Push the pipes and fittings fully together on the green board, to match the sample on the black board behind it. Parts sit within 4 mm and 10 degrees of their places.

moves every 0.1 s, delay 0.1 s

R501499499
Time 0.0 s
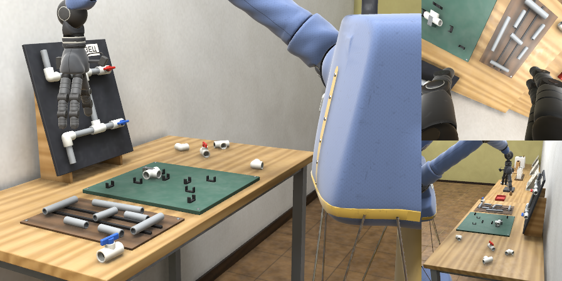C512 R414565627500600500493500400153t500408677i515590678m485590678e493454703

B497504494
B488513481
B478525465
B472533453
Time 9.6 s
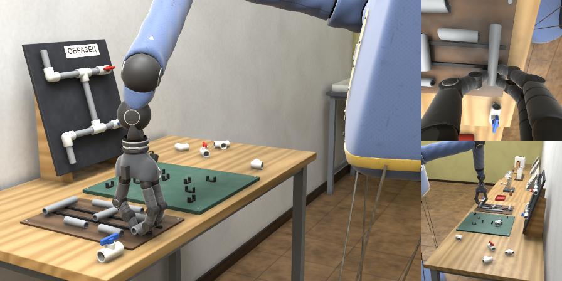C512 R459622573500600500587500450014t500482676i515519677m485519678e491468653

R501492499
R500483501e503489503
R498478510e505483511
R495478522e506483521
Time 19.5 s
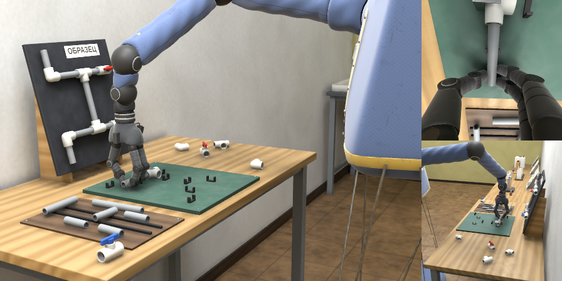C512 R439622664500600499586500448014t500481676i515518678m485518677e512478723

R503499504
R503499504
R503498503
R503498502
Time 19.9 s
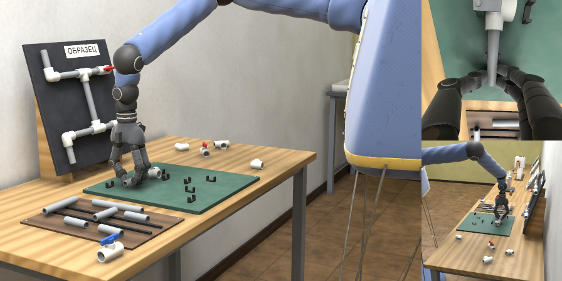C512 R440622666500600499586500448014t500481676i515518678m485518677e513478725

hold
hold
R501499499
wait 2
Rt500511496m500490497
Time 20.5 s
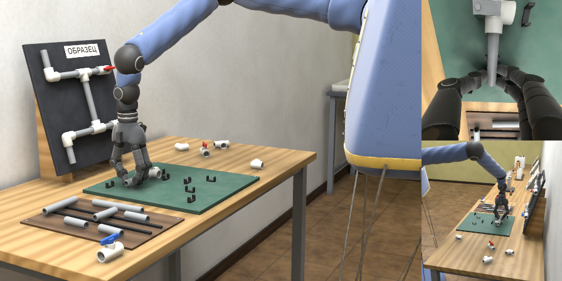C512 R441622666500600499586500448014t500481676i515518678m485518677e514478725

Rt500505498i500495498m500496498
Rt500499500i500501500m500501500
Rt500498500i500502500m500502500
Rt500497500i500503500m500503500
Rt500497500i500504500m500504500
Rt500497500m500503500
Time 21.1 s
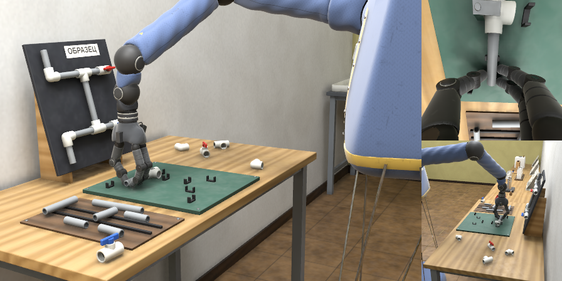C512 R441622666500600499586500448020t500478676i515520678m485521677e514478725

Rt500497500i500503500m500503500
Ri500502500
Rt500498500i500502500
hold
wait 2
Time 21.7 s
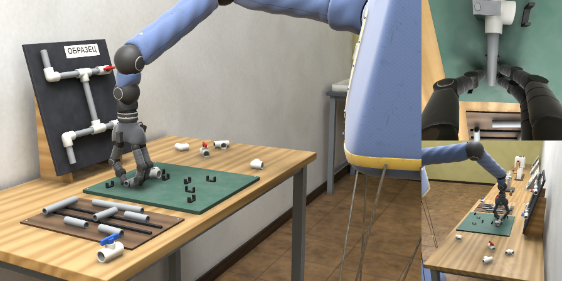C512 R441622666500600499586500448028t500474676i515525678m485524678e514478725

R501491499
R501483497
R501479488500499500500e498489493
R501479476t500499500m500501500e494488486
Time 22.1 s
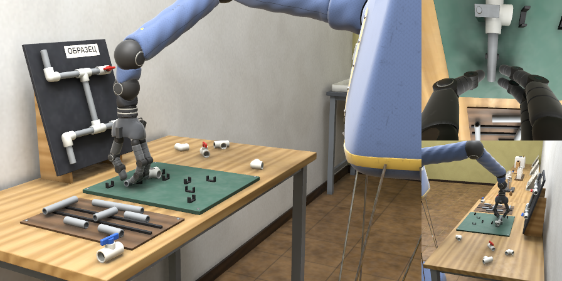C512 R441616664500600499586500449028t500474676i515525678m485524678e514474725

R499480461501496500500t500503500i500497500m500498500e487491476
R499484448501493500500t500501500i500499500m500499500e482494468
R499489442500490500500t500504499i500496499m500497499e480496463
R500492442500489499500t500499500i500501500m500501500e480497460
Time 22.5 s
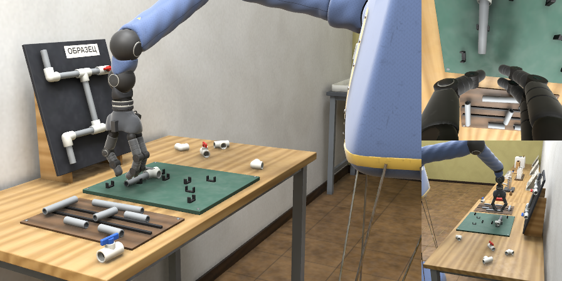C512 R440610644499600500591500458025t500476676i515523678m485523677e507470712

R500493442500489500500t500499501m500500501e481499459
R500495443500489500500i500501501e482501459
R500499447500490500500e483504460
R500501452500492500500e485505462
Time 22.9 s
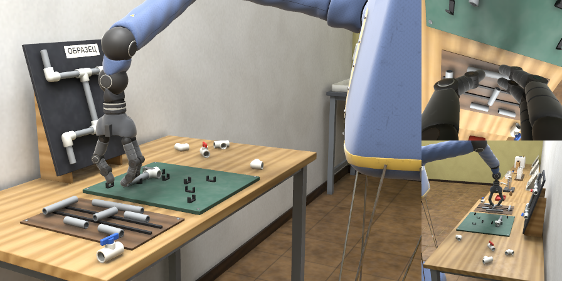C512 R439608619500600500596500473027t500475677i515524678m485524678e499469693

R500503461500494500500
R500504470500496501500
R500505480
R501505488
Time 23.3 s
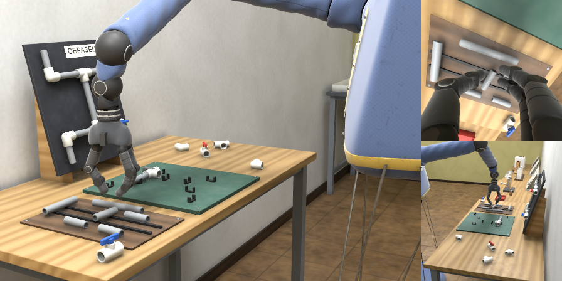C512 R438610605500600500598500479027t500475677i515523678m485523678e495471682

R501504494
R501502497
hold
hold
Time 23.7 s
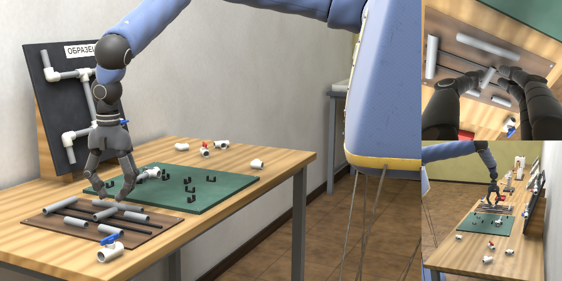C512 R438612604500600500598500479027t500475677i515523678m485523678e494472681

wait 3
R501504499500499500500
R501510499
R500515499
R500516498500499500500
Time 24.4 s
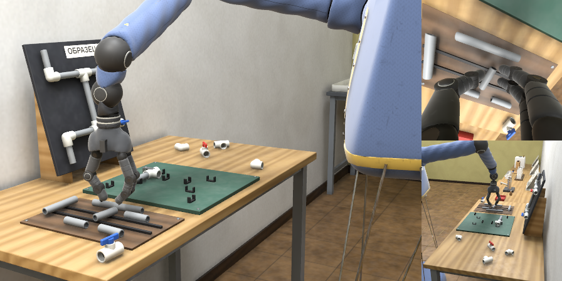C512 R438615604500600500598500480027t500475677i515523678m485523678e493475681

R501514498
R501510499500500500500
R501506499
R501503499t500504500i500495500m500495500
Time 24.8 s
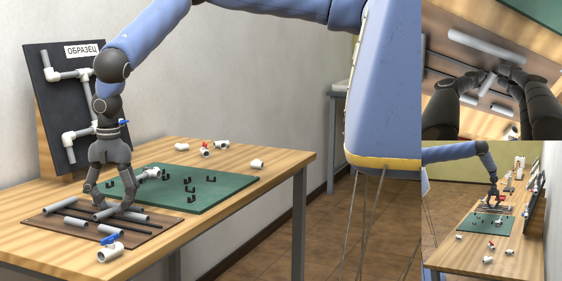C512 R438621604500600500598500481027t500475677i515523678m485523678e493479681

Rt500505500i500494500m500494500
Rt500505500i500494500
Rt500505500i500494500m500494500
Rt500505500i500494500m500494500
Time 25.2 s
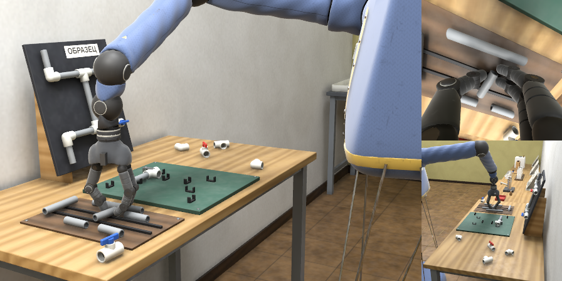C512 R438622604500600500598500481017t500479677i515518678m485518678e493479681

Rt500505500
Rt500503499i500498499m500497499
Rt500506497i500497498m500494497
Rt500510495i500494497m500491496
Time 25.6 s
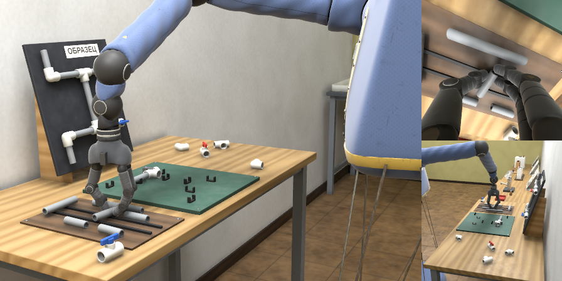C512 R438621604500600500598500481011t500481677i515513678m485516679e493479681

hold
Rt500509496i500496498m500490496
Rt500509497m500490497
hold
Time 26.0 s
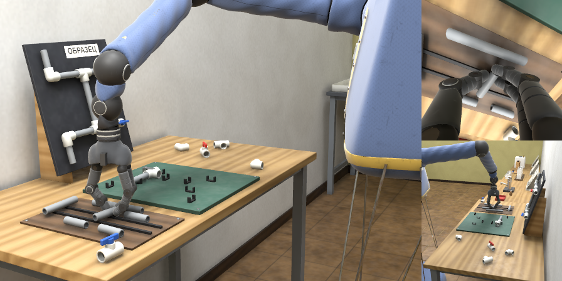C512 R438622604500600500598500481007t500483676i515508676m485517678e493479681

Ri500499500
hold
R501499499
R501493499
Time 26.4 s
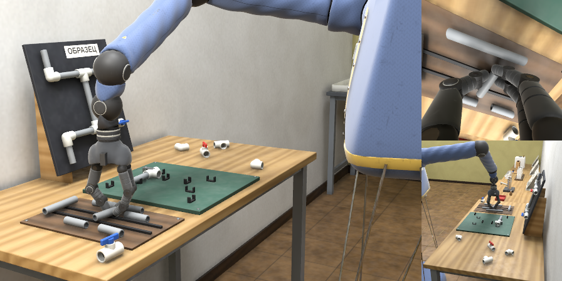C512 R438622604500600500598500481007t500483676i515508676m485517678e493479681

R501485501m500489496e502490500
R503477508
R506474518i500498499m500487495
R509476534500499500500
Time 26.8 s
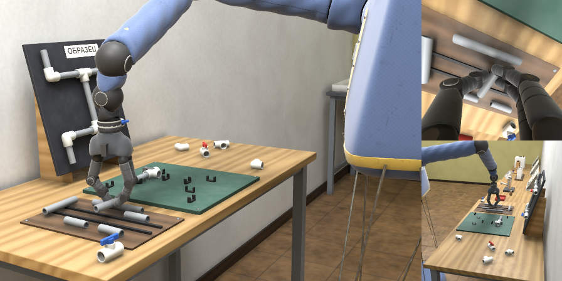C512 R439613608500600500598500480007t500484676i515508676m485517678e495472685

R512481548500498500500
R513485554500498500500e520485543
R514488555500498499500e521487541
R514491555500497499500e522491541
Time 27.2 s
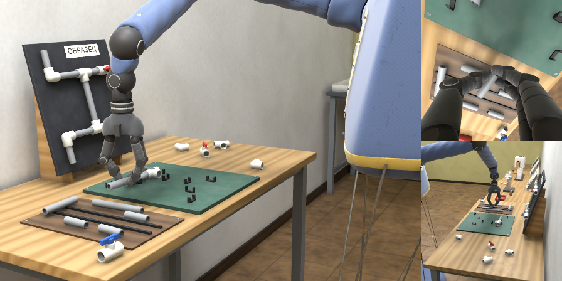C512 R445607631499600500599501484007t500483676i515508676m485517678e505465705

R514494554500497499500e523493540
R513495555501497499500
R513496555501497500500
R514498556500497500500e527497538
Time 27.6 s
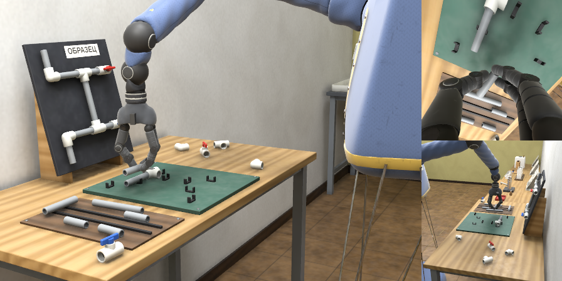C512 R451605656500600500599500488007t500483676i515508676m485517678e517461723

R514499555500497499500
R514500555501497499500
R514502555501497500500e527502532
R514503555500497500500e528502531
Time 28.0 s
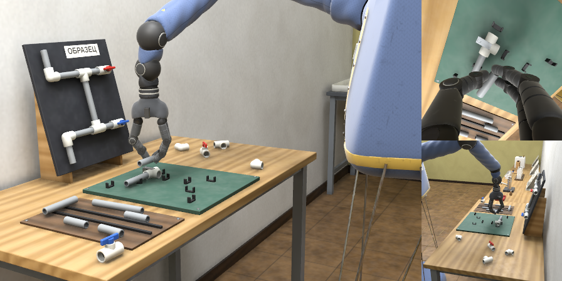C512 R458606681500600500600500493007t500483676i515508676m485517678e531460738

R514505554500497500500e528507531
R512508549e528523535
R510509543501499500500e527538537
R509511535501499500500e523542532
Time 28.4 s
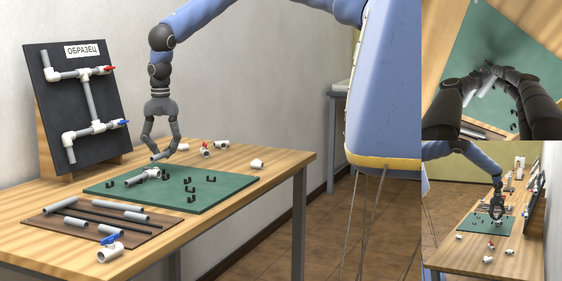C512 R464609704500600499600500496007t500483676i515508676m485517678e544469754

R507512526501499500500e516534522
R505511515e507519510
R502508506
R501504501
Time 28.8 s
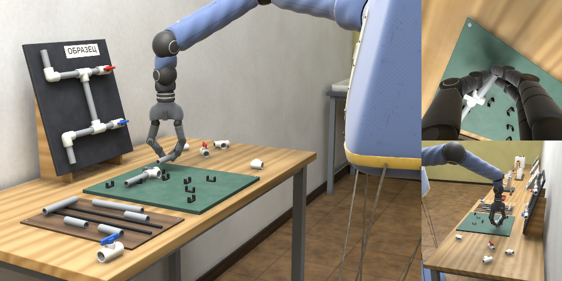C512 R466615712500600500600500497007t500483676i515508676m485517678e549477760

R501501500
R501500499
hold
hold
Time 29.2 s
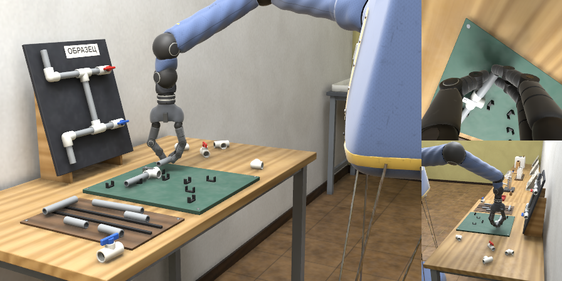C512 R466616713500600500600500497007t500483676i515508676m485517678e549478760

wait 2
R500499498
R500501497501500499500
R499503496502500499500
R499503496503499499500
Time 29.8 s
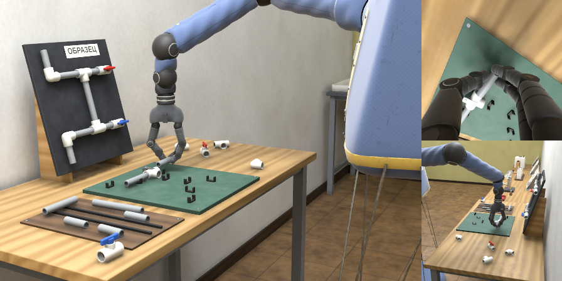C512 R466616712501600501600499497007t500483676i515508676m485517678e547478758

R500503497
R500504498
R500504498
R501504499e499509501
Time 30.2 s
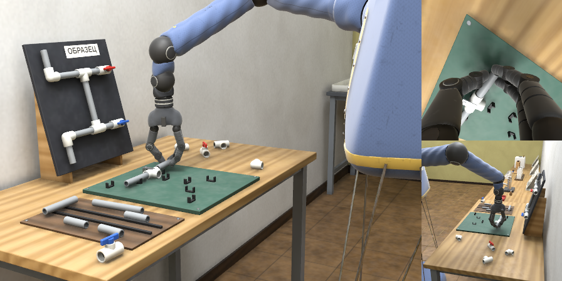C512 R465619711502600503600498498007t500483676i515508676m485517678e545479757

R501503498e500514503
R500501497e500514503
R499500496e500511502
R499500496
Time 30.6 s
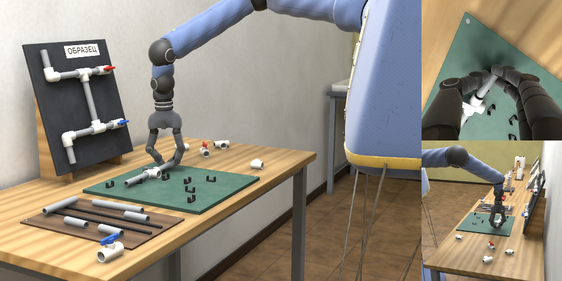C512 R465620711502600503600498498007t500483676i515508676m485517678e545484758

R499499495
R498498494499500500500
R498498494
R498498494m500486495
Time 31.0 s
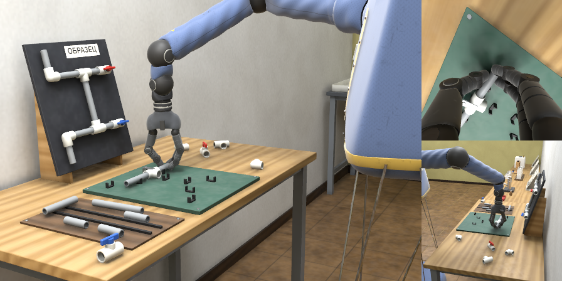C512 R464621709502600502600498498007t500483676i515508676m485517678e544484757

R498499494
R499499496
R500498497
hold
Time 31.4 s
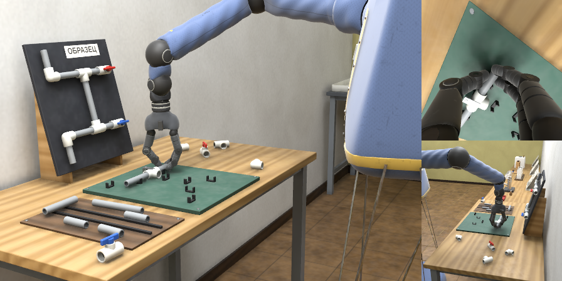C512 R463621707502600502600498498007t500483676i515508676m485517678e543484757

hold
hold
Rt500504499i500499500m500493498
Rt500501500i500500501m500499500
Rt500499500i500502500m500501500
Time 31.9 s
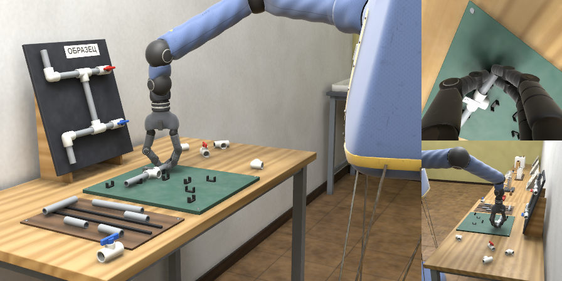C512 R463621707502600502600498498008t500483676i515508676m485517679e543484757

Rt500497500i500503500m500503500
Rt500496499i500504499m500504499
Rt500492500i500511501m500507500
Rt500495500i500511501m500505499
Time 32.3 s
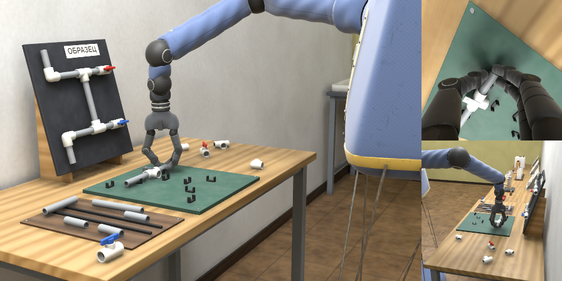C512 R463620707502600502600498498014t500479676i515512676m485521678e543484757

Ri500510502
Rt500499500
Ri500503501m500499500
Rm500499500
